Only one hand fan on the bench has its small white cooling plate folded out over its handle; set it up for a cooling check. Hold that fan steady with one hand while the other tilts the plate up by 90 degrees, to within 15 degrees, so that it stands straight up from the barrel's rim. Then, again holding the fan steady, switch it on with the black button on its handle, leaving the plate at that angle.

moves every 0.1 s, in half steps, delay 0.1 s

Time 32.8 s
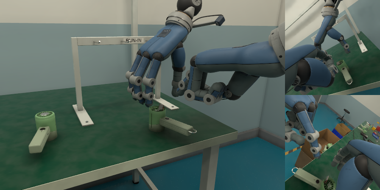C517 R517545413498600500426498433108t526507698i537642700m507642699r478643694e593396478 L539546371477594525564534431000t556376651i550324693m510435603r482440595e535398324

R554398479500498497500 L507462475
R551422482 L506468479
R542442484 L502476485
R528466489 L502486490
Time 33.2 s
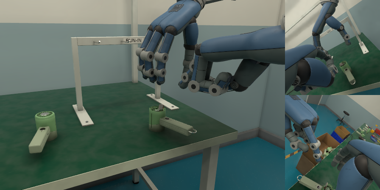C517 R526528410498600500426498433109t526507698i537642700m507642699r478643694e602376475 L540540366477594525564534431000t556376651i550324693m510435603r482440595e537391319

hold
hold
R504496499
hold
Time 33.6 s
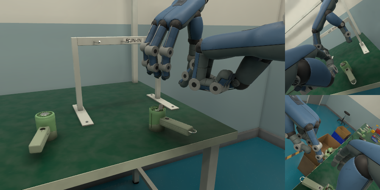C517 R527526409499600500426499432109t526507698i537642700m507642699r478643694e603375475 L540540366477594525564534431000t556376651i550324693m510435603r482440595e537390319

R504496499
hold
hold
R503498497
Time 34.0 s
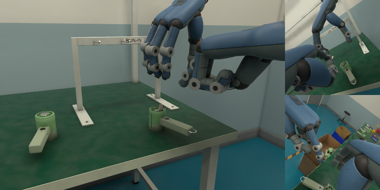C517 R528526409499600500426499432109t526507698i537642700m507642699r478643694e604375476 L540540366477594525564534431000t556376651i550324693m510435603r482440595e537390319

hold
hold
hold
hold
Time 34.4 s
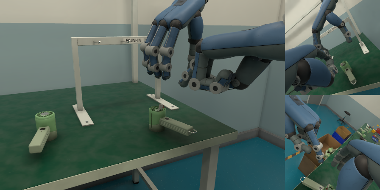C517 R528526409499600500426499432109t526507698i537642700m507642699r478643694e604375475 L540540366477594525564534431000t556376651i550324693m510435603r482440595e537390319

hold
hold
hold
hold
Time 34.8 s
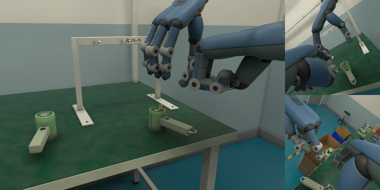C517 R528526409499600500426499432109t526507698i537642700m507642699r478643694e604375475 L540540366477594525564534431000t556376651i550324693m510435603r482440595e537390319

hold
hold
hold
hold
